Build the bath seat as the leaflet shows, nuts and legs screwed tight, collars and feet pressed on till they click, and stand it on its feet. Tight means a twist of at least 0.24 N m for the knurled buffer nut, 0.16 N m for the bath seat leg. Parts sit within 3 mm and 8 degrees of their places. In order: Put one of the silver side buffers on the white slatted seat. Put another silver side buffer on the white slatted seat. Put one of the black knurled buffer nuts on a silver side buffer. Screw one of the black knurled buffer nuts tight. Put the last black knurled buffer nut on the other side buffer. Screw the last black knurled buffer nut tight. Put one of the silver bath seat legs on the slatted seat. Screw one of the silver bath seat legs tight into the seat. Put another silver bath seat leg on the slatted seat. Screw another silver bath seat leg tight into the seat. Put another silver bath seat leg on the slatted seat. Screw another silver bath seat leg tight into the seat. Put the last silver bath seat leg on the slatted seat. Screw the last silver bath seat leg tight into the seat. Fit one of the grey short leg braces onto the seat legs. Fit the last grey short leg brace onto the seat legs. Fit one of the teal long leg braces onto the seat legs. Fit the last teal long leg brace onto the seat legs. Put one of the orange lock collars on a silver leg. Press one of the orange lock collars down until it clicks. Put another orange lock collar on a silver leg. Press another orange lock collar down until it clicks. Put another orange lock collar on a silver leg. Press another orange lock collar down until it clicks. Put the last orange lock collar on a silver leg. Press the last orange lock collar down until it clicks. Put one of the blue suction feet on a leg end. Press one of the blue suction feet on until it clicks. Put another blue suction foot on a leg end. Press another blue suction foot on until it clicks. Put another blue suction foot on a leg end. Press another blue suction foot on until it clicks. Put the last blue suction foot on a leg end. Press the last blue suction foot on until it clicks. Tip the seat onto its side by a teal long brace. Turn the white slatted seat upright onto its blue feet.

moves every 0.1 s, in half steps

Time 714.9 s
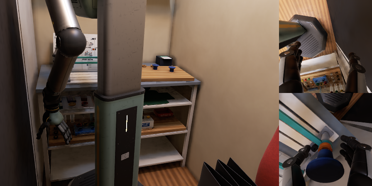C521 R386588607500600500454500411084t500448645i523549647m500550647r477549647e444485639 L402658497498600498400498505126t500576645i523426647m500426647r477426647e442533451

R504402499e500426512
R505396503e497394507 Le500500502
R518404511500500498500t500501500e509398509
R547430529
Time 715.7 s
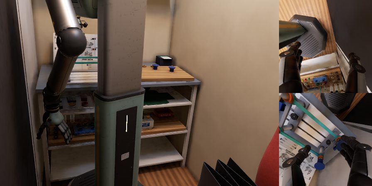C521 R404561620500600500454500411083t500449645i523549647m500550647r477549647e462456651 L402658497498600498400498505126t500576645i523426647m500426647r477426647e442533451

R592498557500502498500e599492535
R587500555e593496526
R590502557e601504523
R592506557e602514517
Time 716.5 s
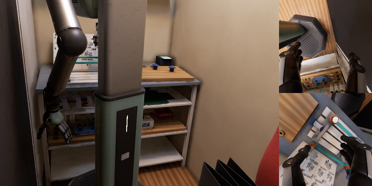C521 R442565646500600500452500412083t500449645i523549647m500550647r477549647e506459659 L402658497498600498400498505126t500576645i523426647m500426647r477426647e442533451

R529528516
R509516505
R502504498
hold
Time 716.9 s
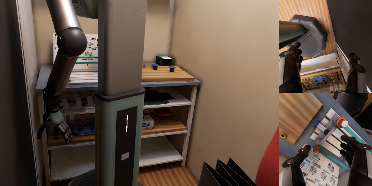C521 R446569648500600500452500412083t500449645i523549647m500550647r477549647e509461658 L402658497498600498400498505126t500576645i523426647m500426647r477426647e442533451

hold
hold
hold
B498495500
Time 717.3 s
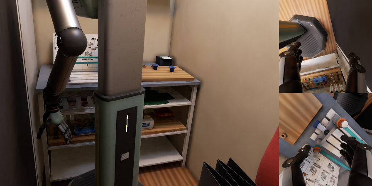C521 R446569648500600500452500412083t500449645i523549647m500550647r477549647e509461658 L402658497498600498400498505126t500576645i523426647m500426647r477426647e442533451

B493483500
B488470500
R512500502500500500500 B485463500
R515500504 B485464500
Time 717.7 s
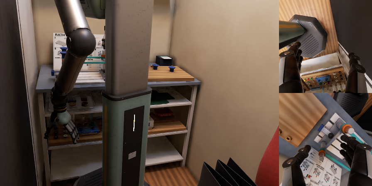C521 R457568651501600500452501412083t500449645i523549647m500550647r477549647e521461662 L413658500499600499400499505126t500576645i523426647m500426647r477426647e454533454

B489475500
hold
hold
hold
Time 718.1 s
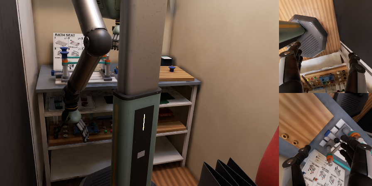C521 R465569653500600500452500412083t500449645i523549647m500550647r477549647e526461664 L421658503498600498400498505126t500576645i523426647m500426647r477426647e460533456

hold
hold
hold
hold
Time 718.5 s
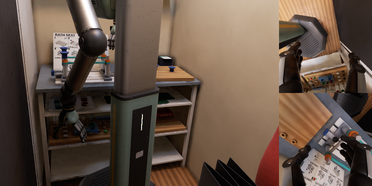C521 R464569653501600500452500412083t500449645i523549647m500550647r477549647e527461664 L420658502498600498400498505126t500576645i523426647m500426647r477426647e460533456

hold
hold
hold
R513484506 L500500498
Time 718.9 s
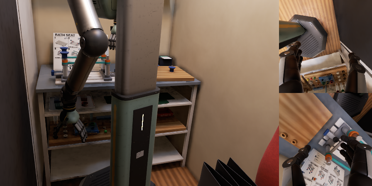C521 R464569653501600500452500412083t500449645i523549647m500550647r477549647e526461664 L420658503498600498400498505126t500576645i523426647m500426647r477426647e460533456

R531476517
R552488535
R570508548
R577522555500502502500
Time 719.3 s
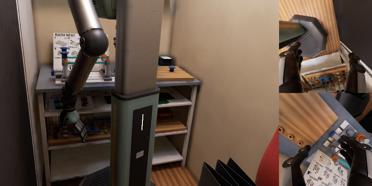C521 R474567661501600500452500412083t500449645i523549647m500550647r477549647e539461661 L420658503498600498400498505126t500576645i523426647m500426647r477426647e460533456

R575530555
R577536555
R575538551e550528480
R575538551502502498500e546534481
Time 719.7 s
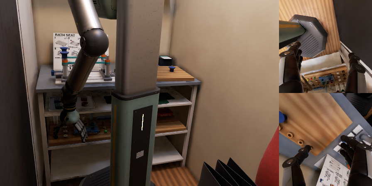C521 R490575674500600500451499413083t500449645i523549647m500550647r477549647e552467657 L420658503498600498400498505126t500576645i523426647m500426647r477426647e460533456

R577540553
R573538554
R573536554
R573538552
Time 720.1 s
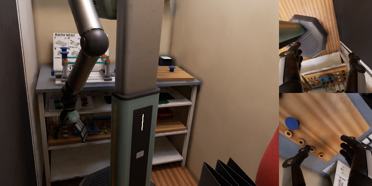C521 R507584686500600500451500413083t500449645i523549647m500550647r477549647e559471654 L420658503498600498400498505126t500576645i523426647m500426647r477426647e460533456

R575538553500502500500
R575538553
R573538552
R572536550
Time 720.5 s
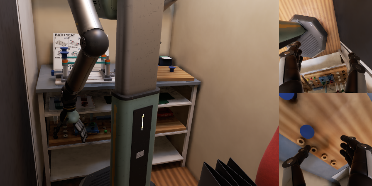C521 R523593699500600499450499413083t500449645i523549647m500550647r477549647e559475653 L420658503498600498400498505126t500576645i523426647m500426647r477426647e460533456

R566532547
R550526537
R534516525
R518506511
